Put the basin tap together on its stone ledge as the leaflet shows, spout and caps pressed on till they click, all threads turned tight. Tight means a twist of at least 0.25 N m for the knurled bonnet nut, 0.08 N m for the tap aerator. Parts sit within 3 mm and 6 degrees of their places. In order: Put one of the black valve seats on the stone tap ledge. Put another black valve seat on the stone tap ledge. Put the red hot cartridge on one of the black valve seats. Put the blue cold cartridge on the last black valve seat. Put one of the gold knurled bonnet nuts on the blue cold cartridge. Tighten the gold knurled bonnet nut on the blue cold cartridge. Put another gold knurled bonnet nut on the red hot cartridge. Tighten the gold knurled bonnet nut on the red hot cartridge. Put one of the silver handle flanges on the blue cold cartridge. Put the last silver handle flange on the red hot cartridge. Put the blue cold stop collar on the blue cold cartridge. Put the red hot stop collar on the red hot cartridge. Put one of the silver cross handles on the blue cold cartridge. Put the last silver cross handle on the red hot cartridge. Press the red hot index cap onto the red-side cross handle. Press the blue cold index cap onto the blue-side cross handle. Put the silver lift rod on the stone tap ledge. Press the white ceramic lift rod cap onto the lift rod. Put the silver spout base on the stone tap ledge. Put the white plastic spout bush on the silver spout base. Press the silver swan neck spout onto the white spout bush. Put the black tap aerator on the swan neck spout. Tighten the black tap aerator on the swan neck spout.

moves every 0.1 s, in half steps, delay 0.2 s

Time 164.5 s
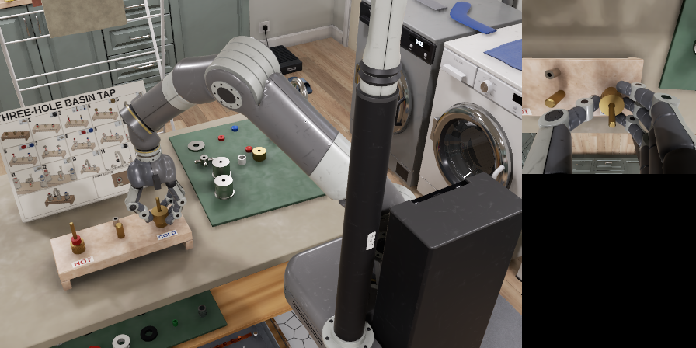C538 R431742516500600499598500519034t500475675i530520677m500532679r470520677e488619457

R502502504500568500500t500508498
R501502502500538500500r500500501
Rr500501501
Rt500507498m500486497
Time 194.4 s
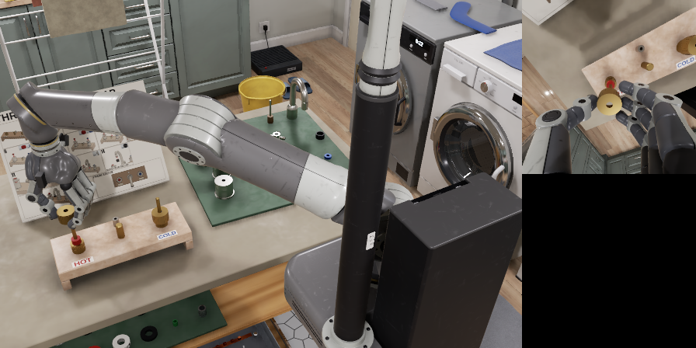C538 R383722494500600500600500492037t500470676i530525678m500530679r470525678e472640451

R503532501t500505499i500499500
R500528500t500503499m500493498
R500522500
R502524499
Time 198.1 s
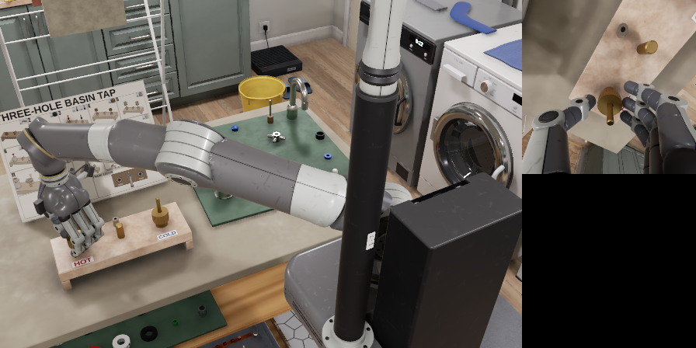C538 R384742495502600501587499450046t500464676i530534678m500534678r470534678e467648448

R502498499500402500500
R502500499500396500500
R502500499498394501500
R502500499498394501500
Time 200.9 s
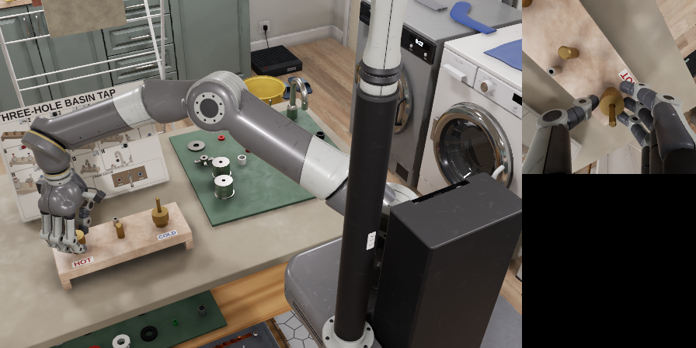C538 R385742496500600500471500404040t500472676i530525678m500535679r470525678e477642480

Rt500518493
Rt500518494i500492498m500485497r500492498
Rt500517494i500495499m500482496r500495499
Rt500515494m500482496
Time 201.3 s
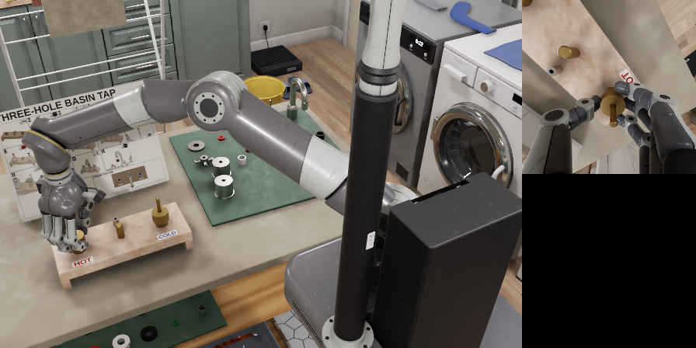C538 R385742496500600500471500404035t500476674i530516675m500534678r470516675e478642480

R501498497500512500500t500511496i500501500m500486497r500501500
R503498496502538499500t500508497i500503501m500487497r500503501
R503498496502564499500t500506498i500504502m500488498r500504502
R502500495500586500500
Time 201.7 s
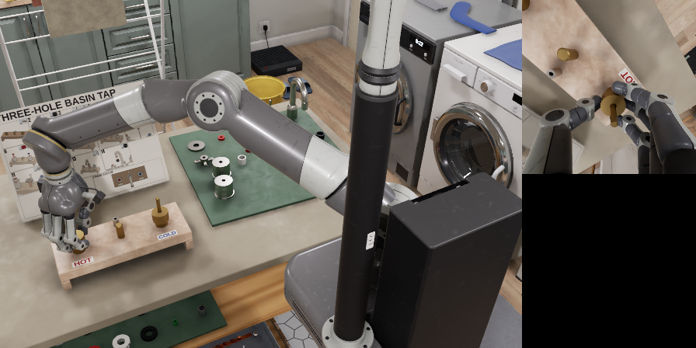C538 R385742496500600499463500407035t500476675i530513675m500534679r470514675e478642480

R503500496500598500500t500506499i500502501r500502501
R503500496502602499500i500502500
R502500495502602499500t500506498m500490498r500502500
R500500496500600500500t500505498i500502500m500491498
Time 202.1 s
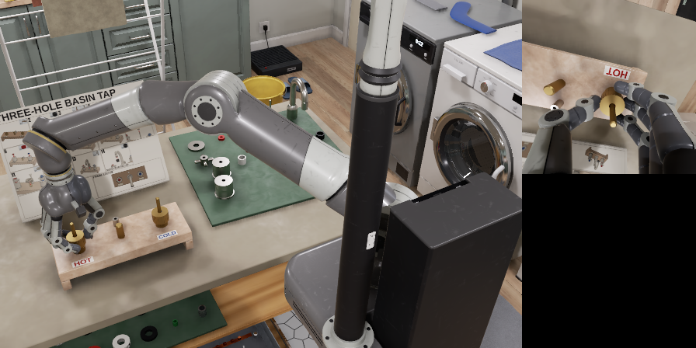C538 R386742495500600500409500459036t500474676i530517677m500533679r470517677e477640475

R500500496500602500500m500492498
R500500496500602500500m500491498
R498500496500602500500t500509498i500499500m500490498r500499500
R499500498500604500500t500510497i500498500m500489498r500498500
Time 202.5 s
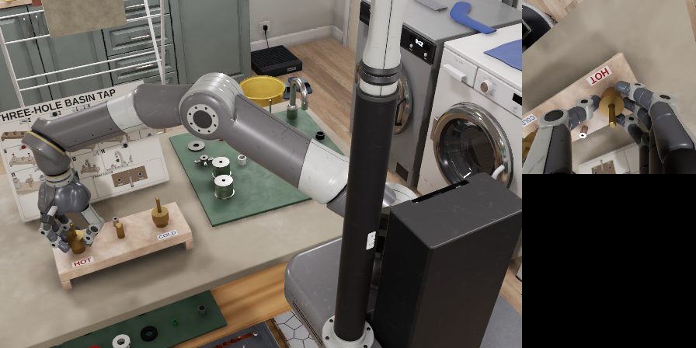C538 R386742494500600500407501536036t500474675i530519677m500533679r470519677e475639470

R497500499500606500500
R497500499500606500500
R497500499502606499500t500508498m500490498
R496500502502606499500t500506498i500501500r500501500
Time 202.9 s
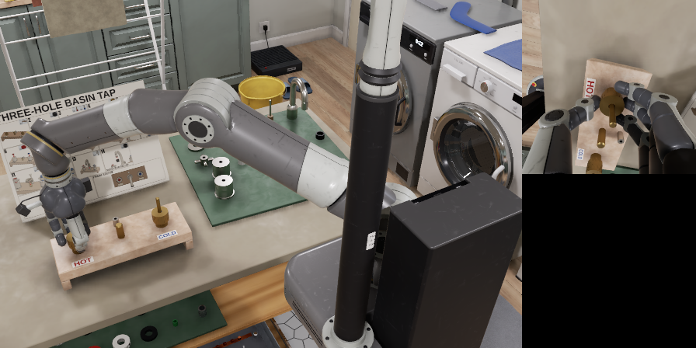C538 R385742493500600499462501592035t500475675i530517677m500533679r470517677e474640465

R496500502500606500500t500505498m500491498
R496500502501606502500t500504499i500502501r500502501e489510470
R497500504500608500500
R497500504500606500500t500506498i500501500
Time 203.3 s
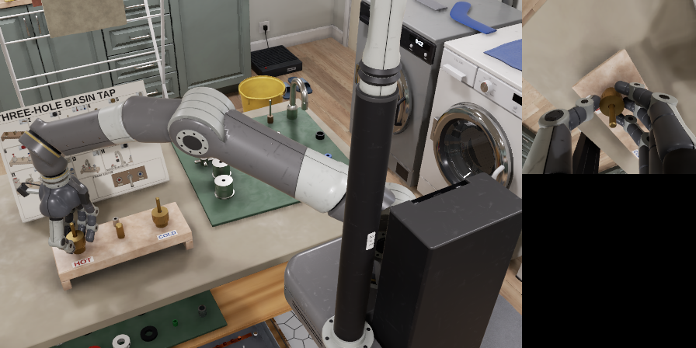C538 R384742493500600500532500595035t500474676i530518677m500533679r470517677e472641461

R497500504500606500500
R499500503502606499500
R499500503502606499500
R500500504500606500500
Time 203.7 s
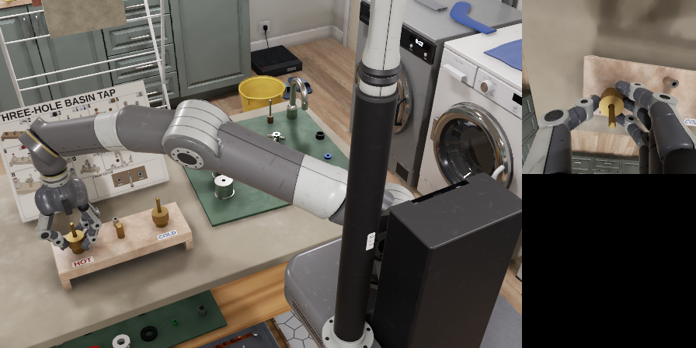C538 R384742494500600500595500531035t500474676i530519677m500533679r470519677e469645454

R502500504501604502500
R502500504500590500500i500499500m500491498
R501500502500568500500t500506498r500499499
R501500502500536500500
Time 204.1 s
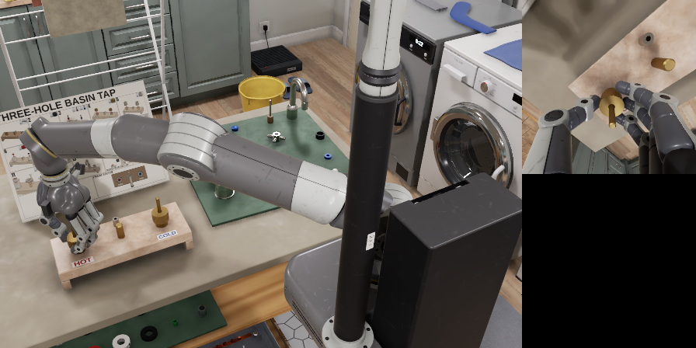C538 R384742495500600500590500457035t500474675i530519677m500533679r470519677e468648449

Rm500490498
hold
R500500500500500500500
hold
Rt500505499m500492498
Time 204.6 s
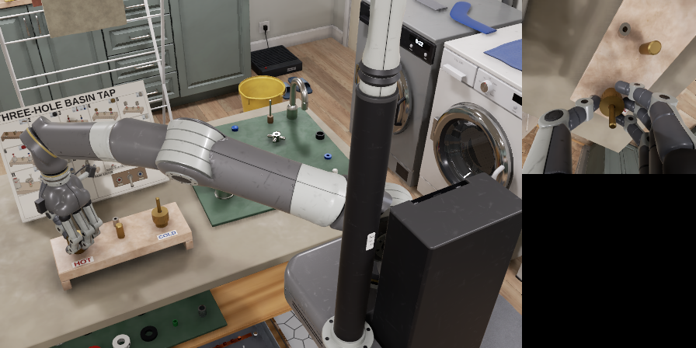C538 R384742495500600500582500443036t500474676i530518677m500533679r470518677e467648449

Rt500502500m500497500
Rt500499500i500501500m500501500r500501500
Rt500498500i500503500m500502500r500503500
Rt500496500i500504500m500503500r500504500
Rt500495500i500505500m500504500r500505500
Rt500493500i500511501m500505500r500511501
Ri500510501m500501499r500511501
Ri500508501m500498499
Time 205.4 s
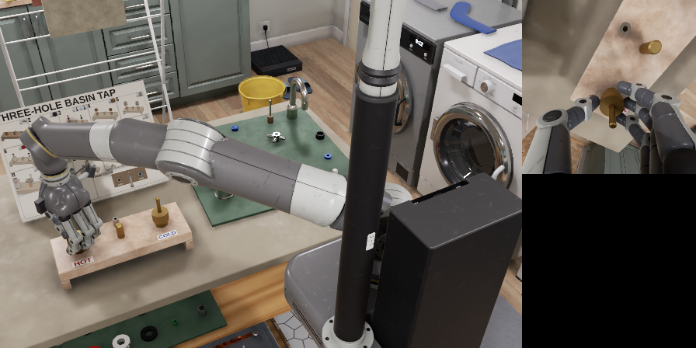C538 R384742495500600500582500443044t500470676i530523677m500537679r470522677e467648448

Rm500495499
R500498500500496500500t500497500i500504500m500497500r500504501
R500498500500472500500i500503500
R499500498500446500500t500498500
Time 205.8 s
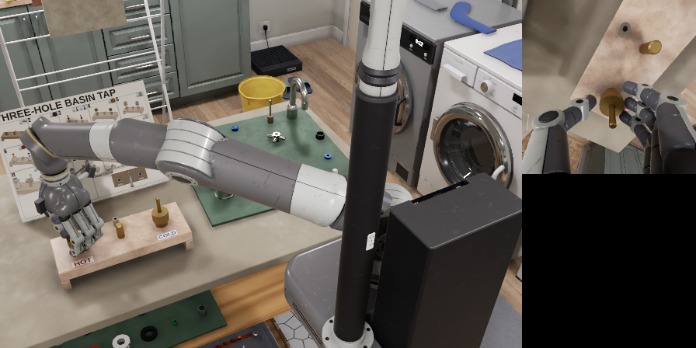C538 R384742495500600500582500443047t500466676i530531678m500536678r470531677e467648448

R499500498500420500500r500501500
R500500496500402500500
R503500496500396500500
R503498496500392500500
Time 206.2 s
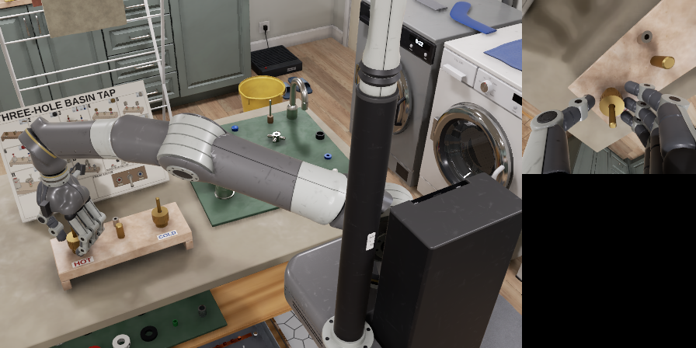C538 R383742495500600500599500488048t500463676i530534678m500535678r470534678e468646452

R501498497500392500500
R503500496498394501500
R503500496498394501500
R504498498500394500500
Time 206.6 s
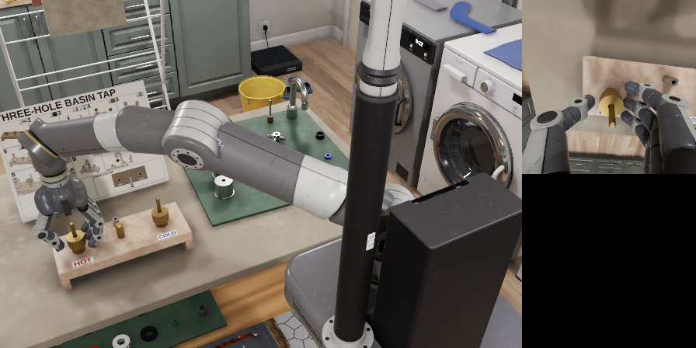C538 R384742494500600500576500565048t500463676i530534678m500535678r470534678e470643457

R506500499500394500500
R504500500500394500500
R505498502500394500500
R504500500500394500500
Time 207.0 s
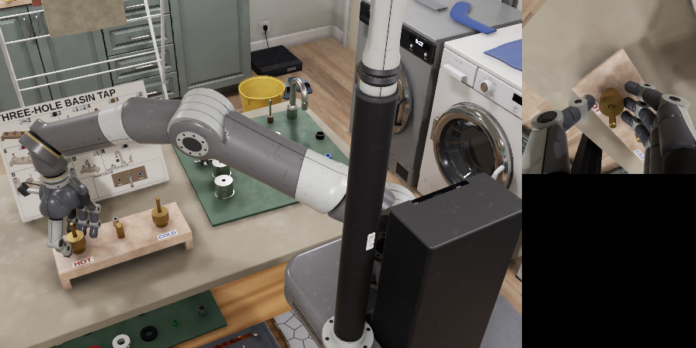C538 R384742493500600500514500599048t500463676i530534678m500535678r470534678e472641461

R504500503500394500500
R504500503499394498500
R504498503499398498500
R502500504500398500500
